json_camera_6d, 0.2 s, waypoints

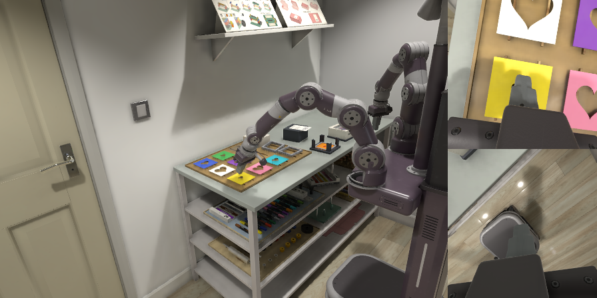R 815 -117 1552, 6 89 46, 97 -15 17, 0. L 73 100 1347, -24 71 66, 74 -30 60, 0. Base. Camera 1445, -8 -93 -37
{"right": {"position": [0.815, -0.117, 1.552], "rotation": [-0.216, -0.440, 0.872, 0.975, -0.148, 0.167], "gripper": 0.000}, "left": {"position": [0.073, 0.100, 1.347], "rotation": [-0.623, -0.634, 0.458, 0.744, -0.302, 0.595], "gripper": 0.000}, "base": [0.000, 0.000, 0.000]}

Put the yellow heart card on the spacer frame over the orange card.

{"right": {"position": [0.815, -0.116, 1.552], "rotation": [-0.220, -0.441, 0.870, 0.974, -0.151, 0.170], "gripper": 0.000}, "left": {"position": [0.075, 0.107, 1.348], "rotation": [-0.624, -0.629, 0.464, 0.745, -0.300, 0.596], "gripper": 0.000}, "base": [0.000, 0.000, -0.001]}
